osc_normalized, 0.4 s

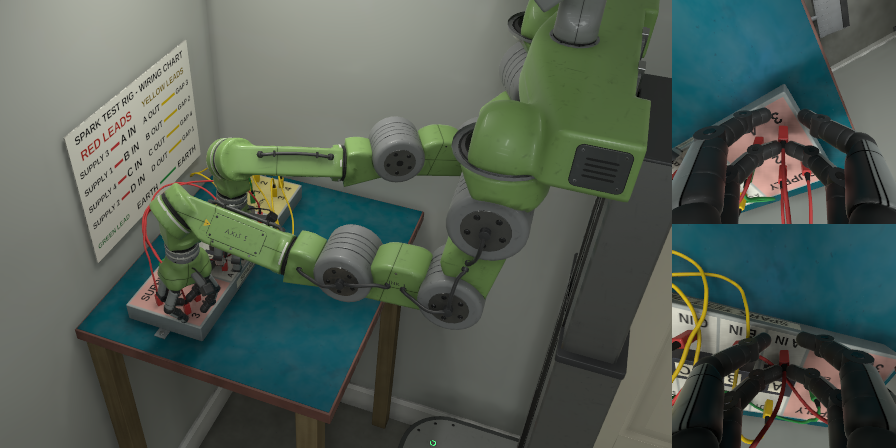R 600 52 74, 8 3 -100, -28 96 0, 24, tips 18 -20 147, 18 20 147, -18 9 143, -18 -9 143. L 613 203 74, 7 -5 -100, 53 85 -1, 26, tips 18 21 146, 18 -21 147, -18 -9 142, -18 8 142. Base. Camera 20 1010 1092, 26 -72 -64, -93 -36 2

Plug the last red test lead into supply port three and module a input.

[-0.015, -0.002, -0.045, 0.000, 0.000, 0.000, 0.61, 0.000, 0.000, 0.000, 0.000, 0.000, 0.000, 0.000, 0.000, 0.000, 0.000, 0.000, 0.000, -0.016, -0.004, -0.044, 0.000, 0.000, 0.000, 0.60, 0.000, 0.000, 0.000, 0.000, 0.000, 0.000, 0.000, 0.000, 0.000, 0.000, 0.000, 0.000, 0.000, 0.000, 0.000]
